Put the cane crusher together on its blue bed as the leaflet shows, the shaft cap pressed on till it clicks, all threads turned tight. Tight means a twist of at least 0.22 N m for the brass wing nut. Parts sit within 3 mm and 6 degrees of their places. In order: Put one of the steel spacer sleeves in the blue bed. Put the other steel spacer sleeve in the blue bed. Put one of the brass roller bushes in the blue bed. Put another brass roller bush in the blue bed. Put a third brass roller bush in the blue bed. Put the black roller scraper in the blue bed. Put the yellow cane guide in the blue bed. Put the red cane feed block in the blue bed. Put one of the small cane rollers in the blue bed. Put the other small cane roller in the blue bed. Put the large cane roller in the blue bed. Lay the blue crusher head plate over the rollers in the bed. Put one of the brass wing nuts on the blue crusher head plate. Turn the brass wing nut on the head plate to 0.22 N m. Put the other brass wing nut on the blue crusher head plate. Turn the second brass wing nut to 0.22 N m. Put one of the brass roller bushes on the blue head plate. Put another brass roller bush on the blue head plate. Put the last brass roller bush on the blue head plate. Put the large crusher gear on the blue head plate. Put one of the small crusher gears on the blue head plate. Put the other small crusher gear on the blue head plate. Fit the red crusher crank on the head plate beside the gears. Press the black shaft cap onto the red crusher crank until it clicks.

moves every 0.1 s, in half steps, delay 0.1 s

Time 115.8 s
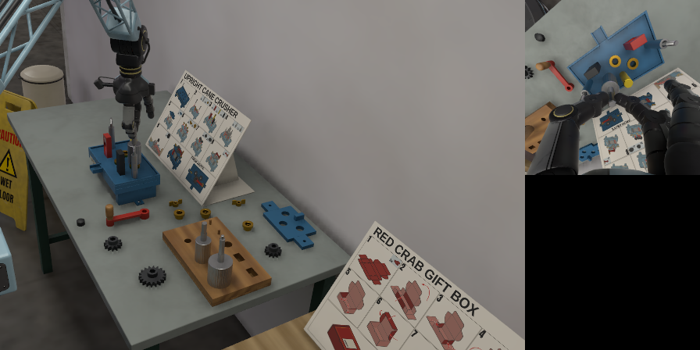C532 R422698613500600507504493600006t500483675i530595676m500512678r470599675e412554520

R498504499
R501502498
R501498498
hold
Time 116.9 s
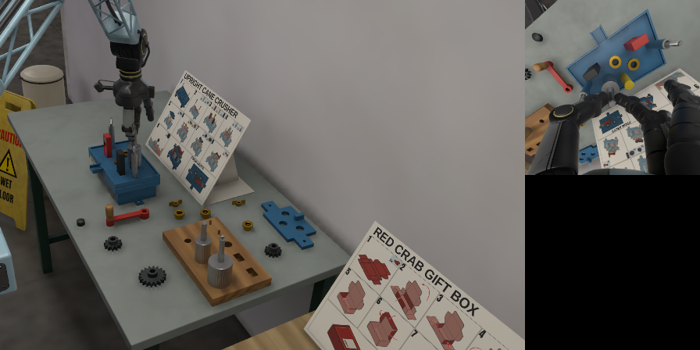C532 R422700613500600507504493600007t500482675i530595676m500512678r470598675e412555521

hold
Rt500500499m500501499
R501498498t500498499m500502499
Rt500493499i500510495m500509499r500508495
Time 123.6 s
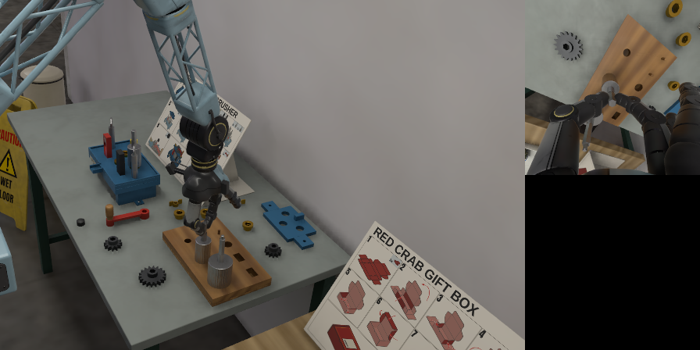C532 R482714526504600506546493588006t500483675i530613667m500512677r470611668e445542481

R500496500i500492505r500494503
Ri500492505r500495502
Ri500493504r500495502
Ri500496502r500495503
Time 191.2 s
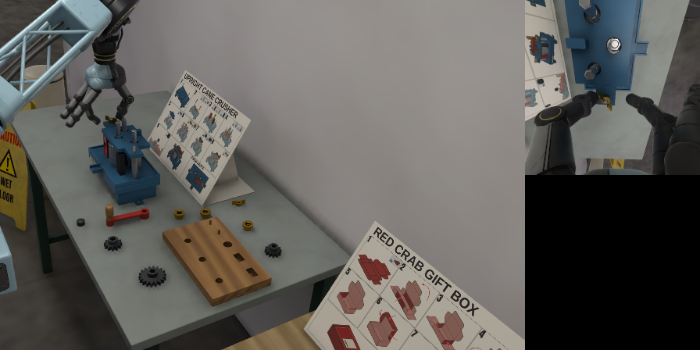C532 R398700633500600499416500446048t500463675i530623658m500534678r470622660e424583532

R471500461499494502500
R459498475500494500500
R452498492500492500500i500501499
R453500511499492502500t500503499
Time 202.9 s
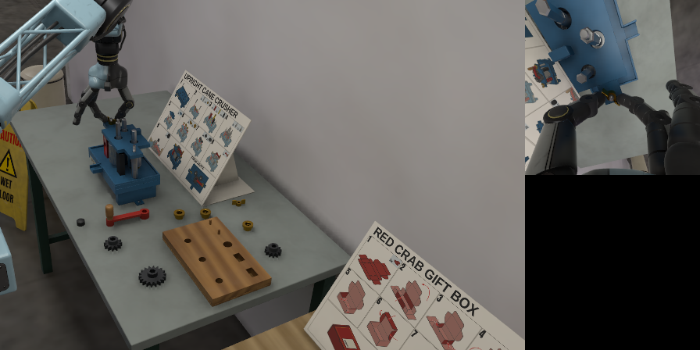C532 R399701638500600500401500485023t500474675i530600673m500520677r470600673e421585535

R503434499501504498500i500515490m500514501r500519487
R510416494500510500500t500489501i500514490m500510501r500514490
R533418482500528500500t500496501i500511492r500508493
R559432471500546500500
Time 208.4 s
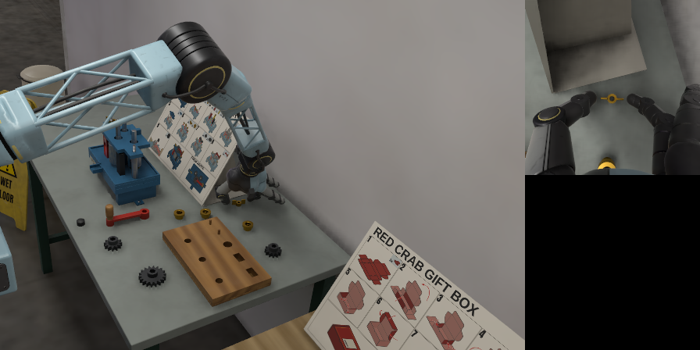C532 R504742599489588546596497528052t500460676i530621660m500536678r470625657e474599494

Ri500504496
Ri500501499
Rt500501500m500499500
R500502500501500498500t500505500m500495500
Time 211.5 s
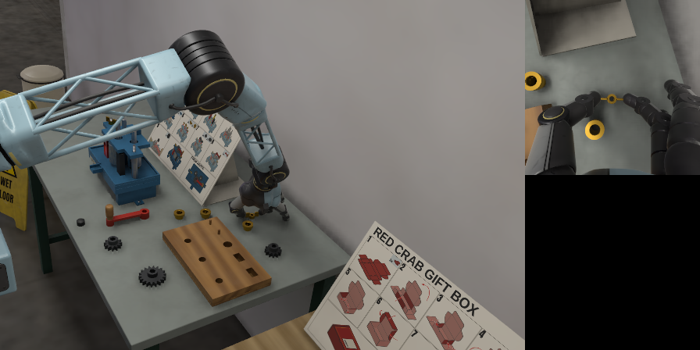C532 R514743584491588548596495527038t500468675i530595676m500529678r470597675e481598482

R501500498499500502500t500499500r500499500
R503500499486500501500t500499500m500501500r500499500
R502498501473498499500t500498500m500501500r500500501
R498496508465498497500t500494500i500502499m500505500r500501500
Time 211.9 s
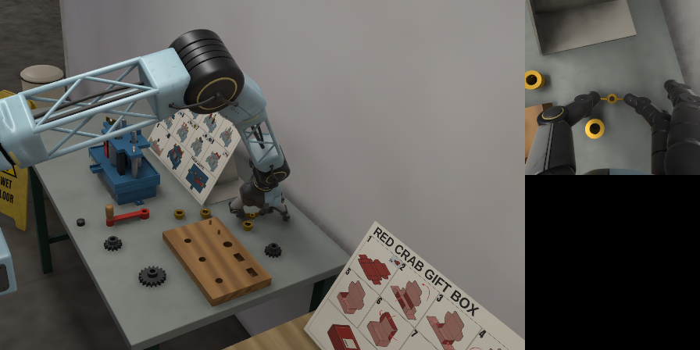C532 R515743583491589545596496527041t500466675i530595676m500530678r470597674e479597484

R498496508463500493500t500493500i500515492m500507500r500507496
R501496507463500493500t500495500i500517491r500515492
R500496509464500491500i500517490r500521487
R498496508464498491500i500515489r500518487
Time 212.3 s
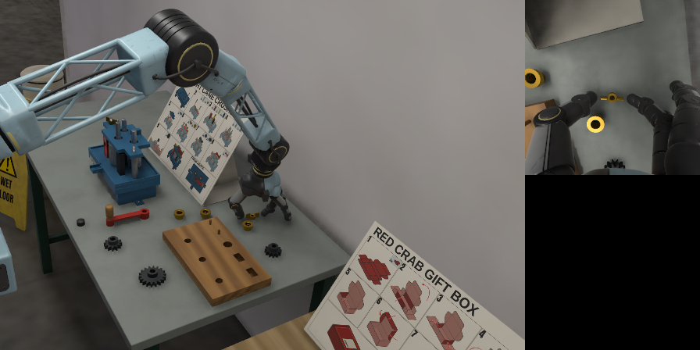C532 R515743584494597522596500529052t500461675i530606671m500536678r470604672e466595504

R498496508465498492500i500513490r500510492
R499498506476498494500i500510492r500507494
hold
R499500497496500498500
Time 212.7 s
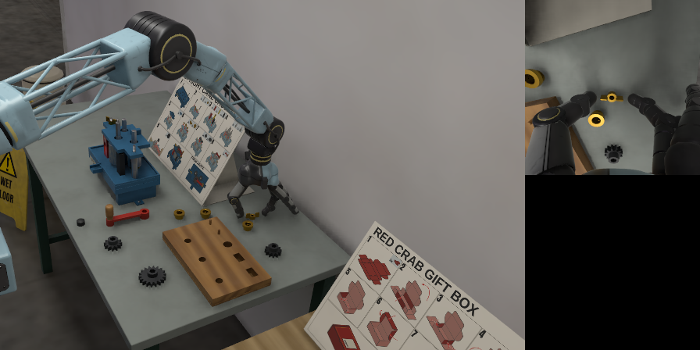C532 R514742585498600501596502529054t500460675i530622659m500538678r470622659e455600517

Rr500501499
Rt500501500i500501499m500499500
R501504498499502497500t500502500i500500501m500495499r500499500
R503508495t500501500i500501499m500499500r500501499
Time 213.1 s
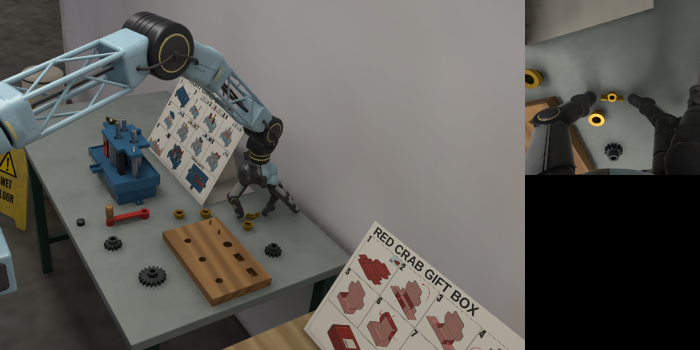C532 R514742584499600500596501529054t500460675i530624657m500538678r470624657e454600518

R500508496r500501499
hold
hold
hold
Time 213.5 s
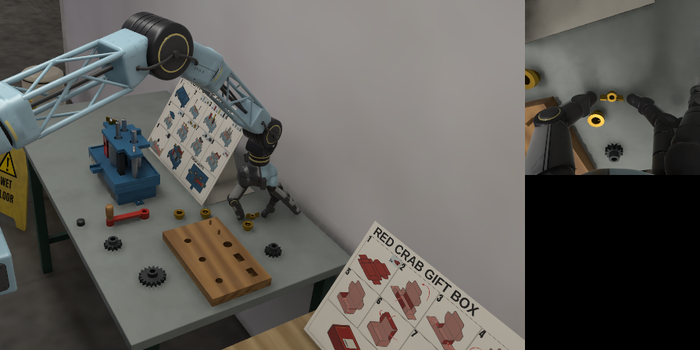C532 R515743584500600500596500529051t500461675i530625657m500536678r470625657e454600519

R499502502t500501500m500499500
Rt500505500m500495500
R500504500t500508500m500492500
Rt500511500m500490500
R500504500501500498500t500503500i500499501m500495499r500499501
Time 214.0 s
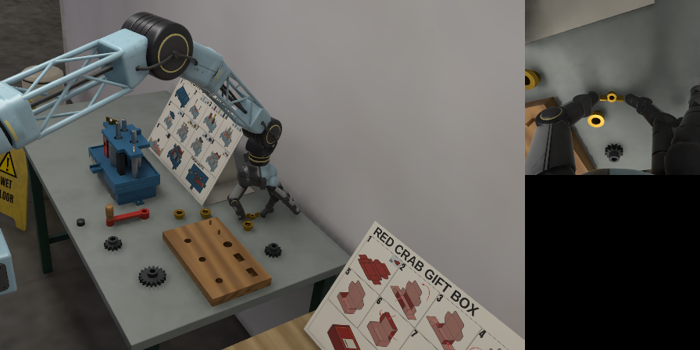C532 R515744584500600500596500529042t500465676i530625656m500531678r470625657e454600519

R500504500t500508498i500495504m500488496r500494505
R500504500t500512496i500493506m500480493r500493506
Rt500513496i500492506m500479493r500492506
Rt500514496i500492506r500492506
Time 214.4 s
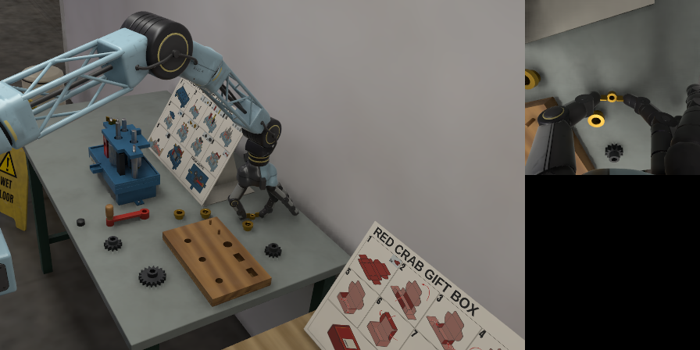C532 R515744584500600500596500529037t500468675i530620661m500528677r470620661e454600519

Ri500492506r500492506
Ri500492505m500480494r500492505
Ri500492505r500492505
R500500500i500492505r500492505
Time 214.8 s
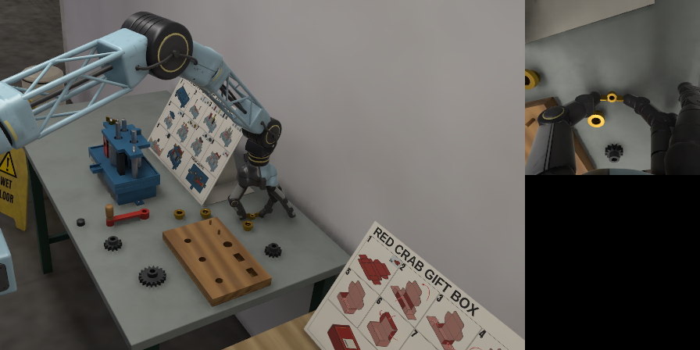C532 R515744584500600500596500529036t500468675i530610667m500528677r470610668e454600519

R500488500i500492504r500492505
R500470500i500493504r500492505
R500440500i500493504r500491504
R497414501
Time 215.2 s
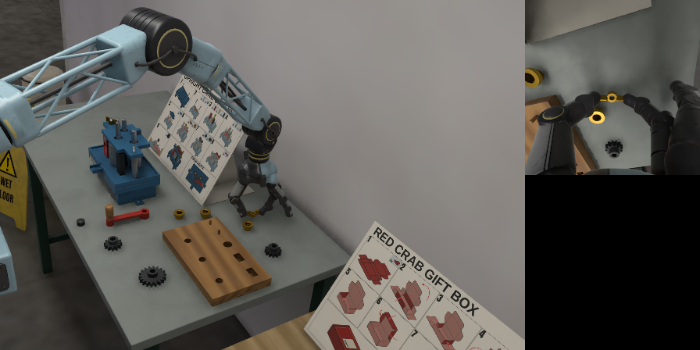C532 R514740584501600500596499529036t500468675i530601672m500528677r470601674e453598518

R495396502i500495503r500495502
R490390501
R486390501499498502500
R482390504499496502500
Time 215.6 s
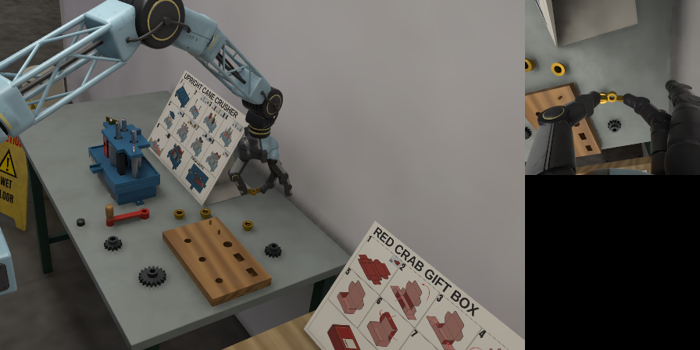C532 R513719584501600501596499529036t500468675i530596676m500528677r470595676e449583515

R477392504499494502500
R470394504499494502500
R460396506499492502500
R452400508499492502500
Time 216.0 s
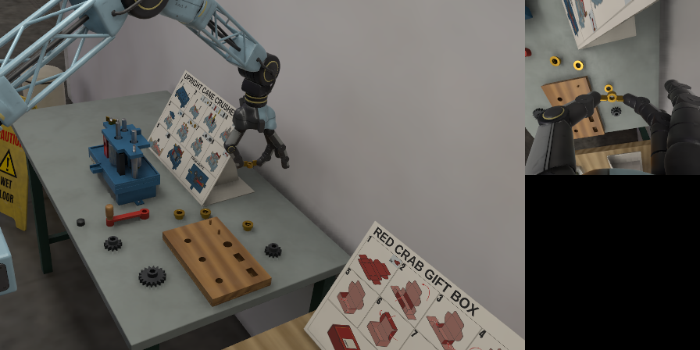C532 R508697585501600501595499532036t500468675i530596676m500528677r470594676e443568511

R441408511497490501500
R431416512497486501500
R421430516499484502500
R409442516499482502500
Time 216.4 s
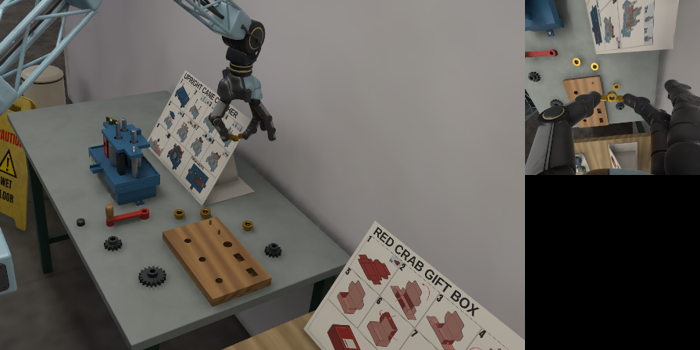C532 R495679587501600500591499540036t500468675i530596676m500528677r470594676e434555507

R401462518499482502500
R395478520500480500500
R394496519500480500500
R394506519497480501500
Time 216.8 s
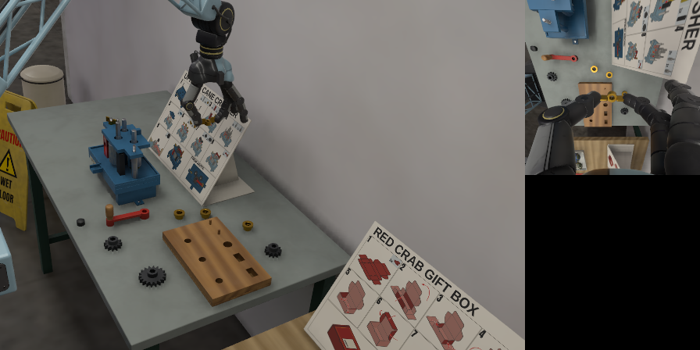C532 R475672591501600501585499552036t500468675i530596676m500528677r470594676e424545505

R394520519497480501500
R395530520499480502500
R399540517499480502500
R404546516499482502500
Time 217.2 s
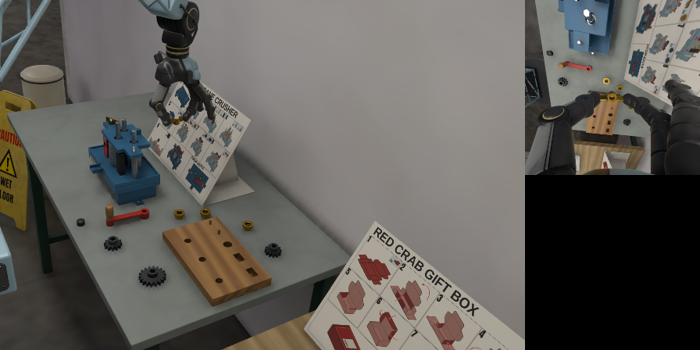C532 R453676594500600500577500564036t500468675i530596676m500528677r470594676e415542506

R406554517500482500500
R409558516502482501500
R422556514502484501500
R437554511500488500500
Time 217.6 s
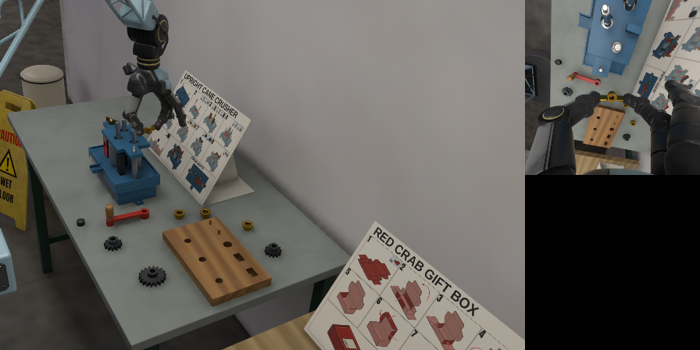C532 R434688598500600500568500573036t500468675i530596676m500528677r470594676e409544511

R455544507500492500500
R472534505
R488516500502498501500
hold
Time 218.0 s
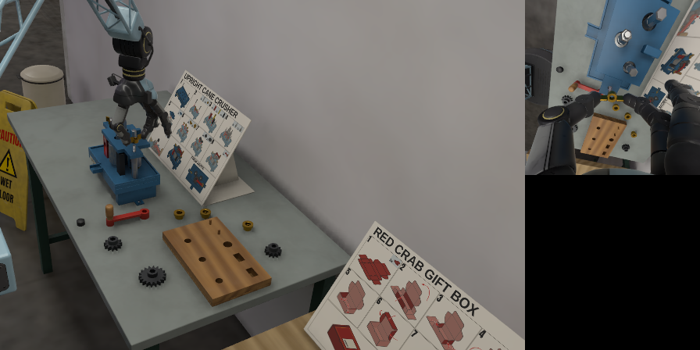C532 R426696599500600500564500577036t500468675i530596676m500528677r470594676e406547516

hold
hold
R500500500
R498502499
R496504495
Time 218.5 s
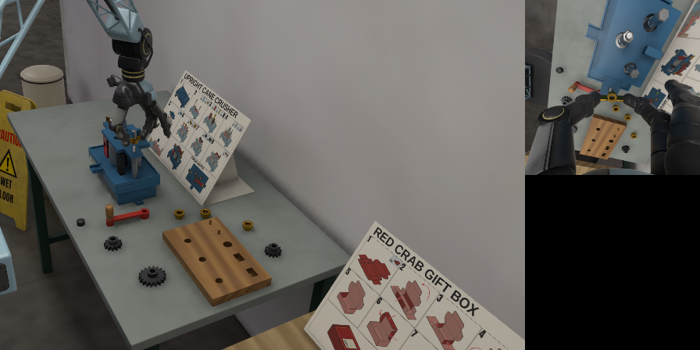C532 R426696599500600500564500577036t500468675i530596676m500528677r470594676e406548516

R496504495
R499504497
R500504500
R500506500
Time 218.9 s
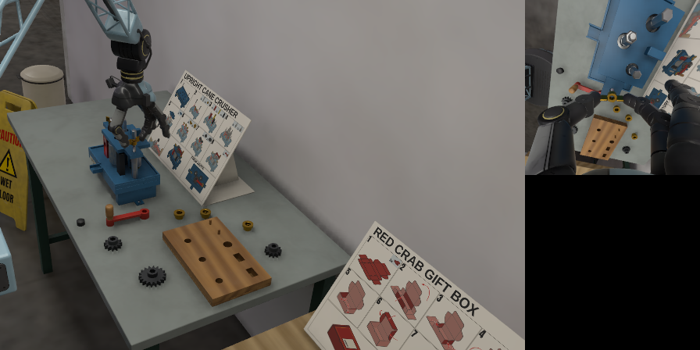C532 R425697599500600500564500577036t500468675i530596676m500528677r470594676e406548517

R500504500
R500504500
R500506500
R500508500
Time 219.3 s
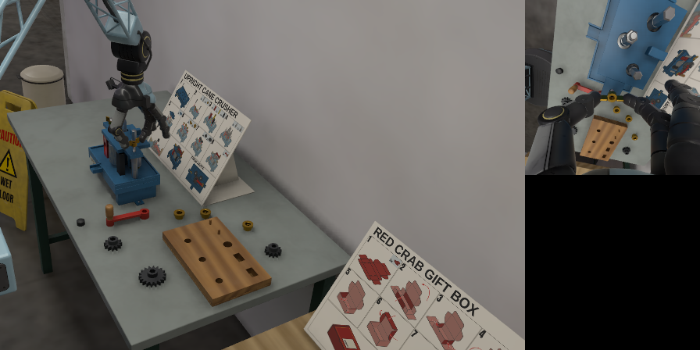C532 R425698599500600500564500577036t500468675i530596676m500528677r470594676e406548517

R501510498
R501510498
R500510500
R500508500
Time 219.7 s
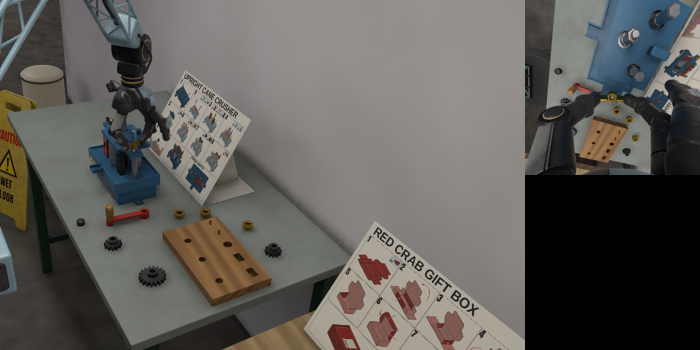C532 R425700598500600500564500577036t500468675i530596676m500528677r470594676e406549518

R500506500
hold
hold
R500500500500504500500
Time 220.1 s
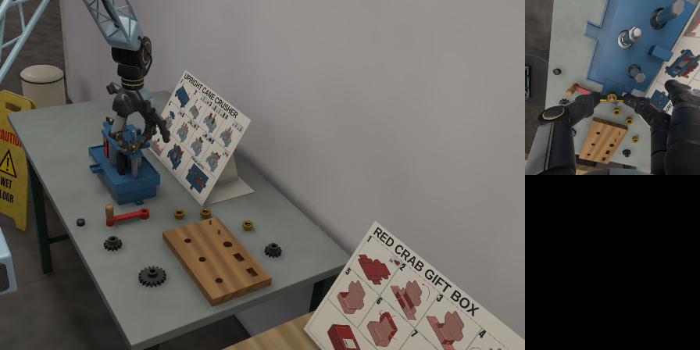C532 R425702599500600500564500577036t500468675i530596676m500528677r470594676e406550519

R500500500500522500500
R500500500500544500500
R500502500500558500500
R500502500500560500500
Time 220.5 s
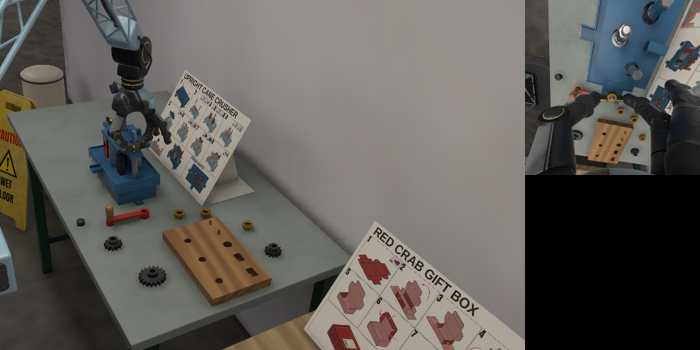C532 R425702598500600500575500566036t500468675i530596676m500528677r470594676e404550519

R500500500500558500500
R497500501500558500500
R499502502500558500500
R500502500500548500500
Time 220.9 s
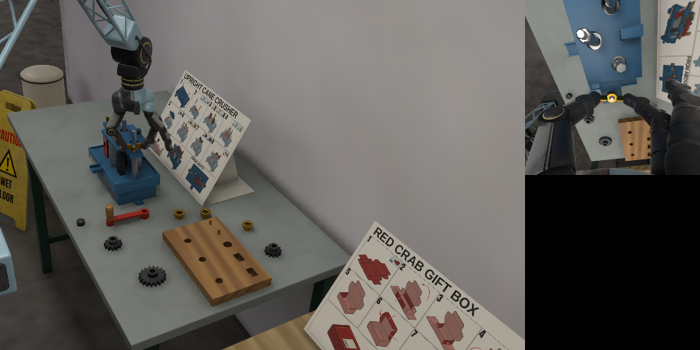C532 R425702598500600500596500530036t500468675i530596676m500528677r470594676e398550521

R500502500500526500500
hold
hold
R500500500500500500500t500511497i500499500m500484495
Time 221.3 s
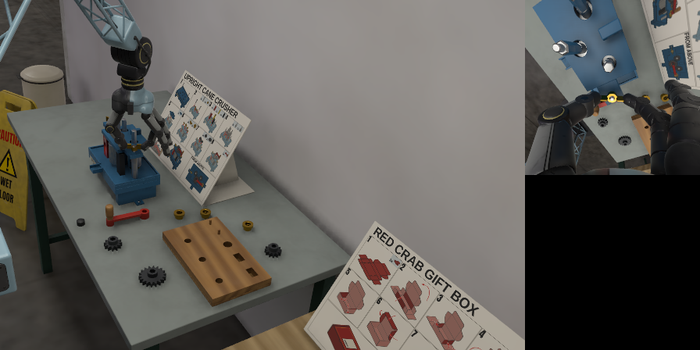C532 R425702598500600500600500507036t500468675i530595676m500528677r470594676e395550522

R499500502t500504499m500494499
Rt500499500i500501500m500500501
Ri500501500m500501500
Rt500499500
R500500500t500499500m500500499
Rt500497500m500502499
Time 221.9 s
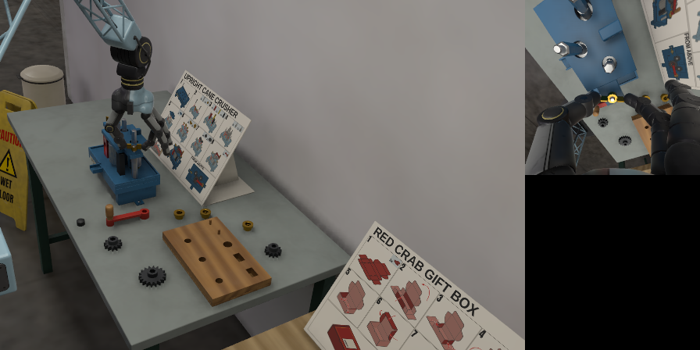C532 R425702599500600500600500507041t500467675i530596676m500531678r470594676e395550522

R500496496t500496500m500503500
R503492486
R507490474500498500500t500499500i500506497m500502500r500507497
R519492474500496500500i500517490m500502500r500516491
R526496487500494500500t500500501i500519489r500517491
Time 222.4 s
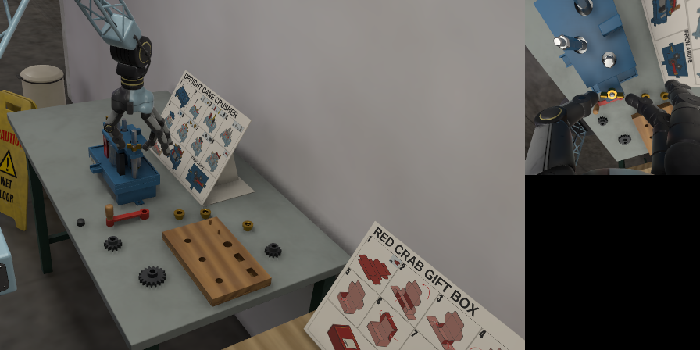C532 R425701596500600500600500508046t500464675i530597676m500533678r470595676e396548520

R514500517500494500500i500518488r500516490
R495502543500494500500t500499500i500514490r500514490
R495500554500494500500t500499500r500512491
R510500551500492500500i500505495
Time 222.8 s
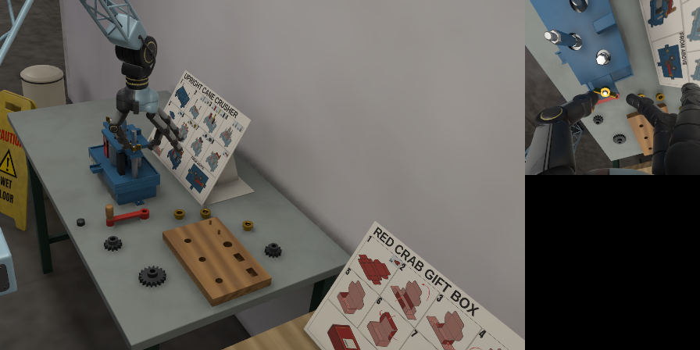C532 R428700598500600500599500512048t500464676i530618662m500534678r470615665e397550521

R532500538500492500500i500502498
R544500524500494500500
R547500506500494500500t500502500
R548498488501494498500
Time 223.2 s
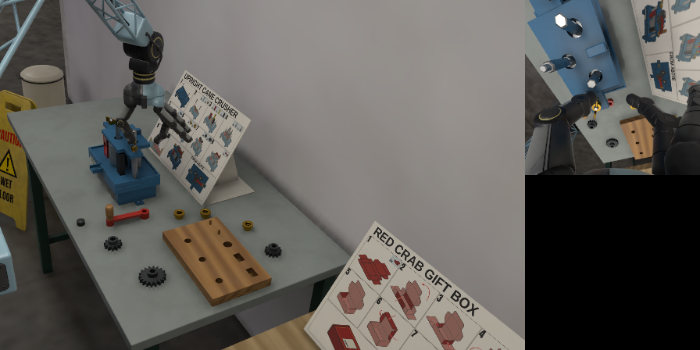C532 R432700607500600499598500517050t500461676i530623658m500534678r470624658e400555525

R535498469501492498500t500503500
R521500457500492500500
R503500454500492500500t500503499
R487500454500494500500
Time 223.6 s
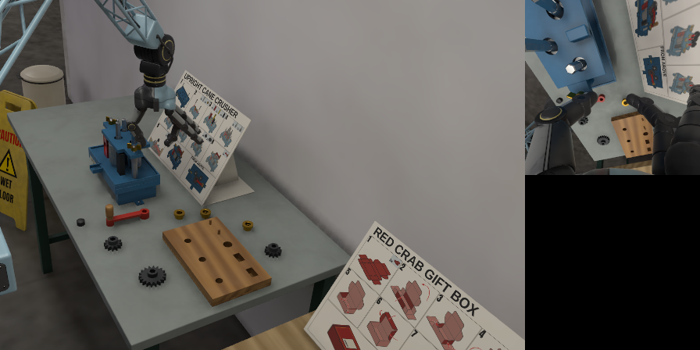C532 R440700602501600500597500522049t500463676i530624658m500534678r470624658e405554522

R469500465500494500500
R457500479500492500500
R451502498500492500500t500498501
R450500516500492500500t500497501
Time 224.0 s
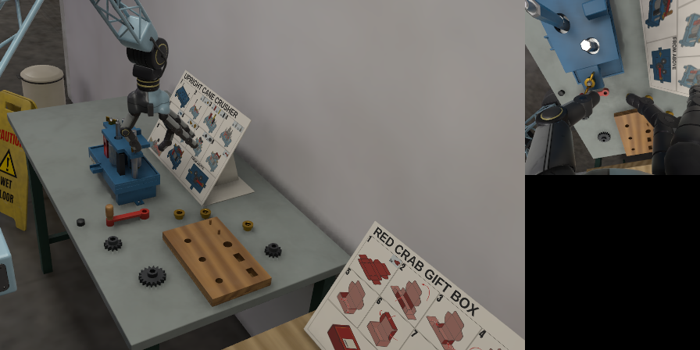C532 R435700595500600500596499527045t500466675i530624658m500534678r470624658e403549519

R461500533500494500500t500496501
R475500546500494500500t500496501
R495500550500492500500t500496501
R512500548500492500500
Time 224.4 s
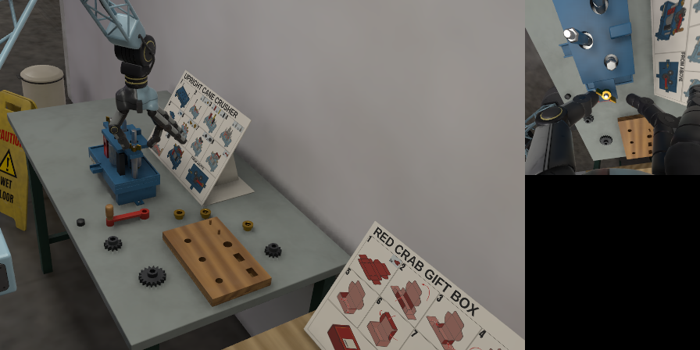C532 R427700600501600500595499532048t500463676i530624658m500534678r470624658e399551521

R532500538500494500500
R543500526500494500500t500501500
R549500507500494500500t500503499
R548500488500494500500
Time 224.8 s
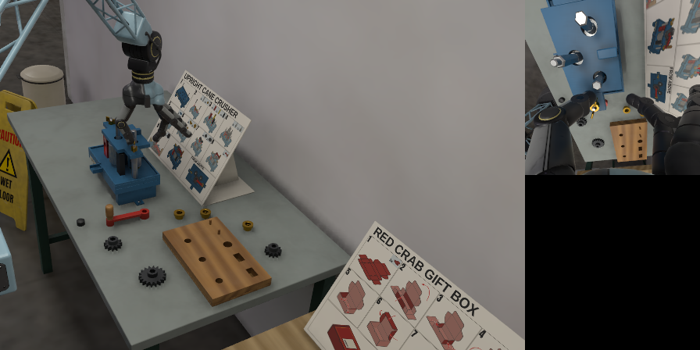C532 R432700608501600500593500537052t500459677i530624658m500534678r470624658e402556525

R537500470500494500500t500504499
R523500458502492501500t500504499
R506498453500492500500
R488498455500492500500t500502500
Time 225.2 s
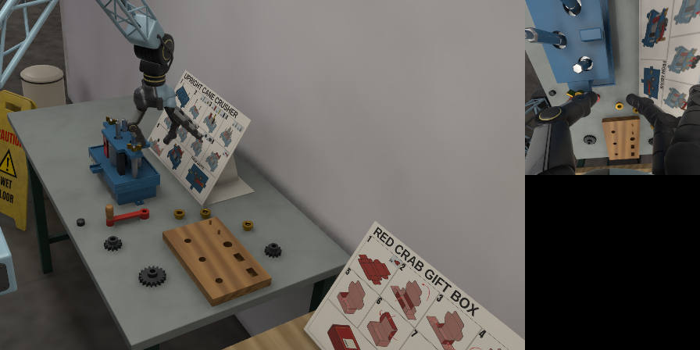C532 R439701604500600500591500541049t500462676i530624658m500534678r470624658e407555522

R467500464500492500500
R456502476500492500500
R450500495500492500500t500498500
R451500514500494500500t500497501
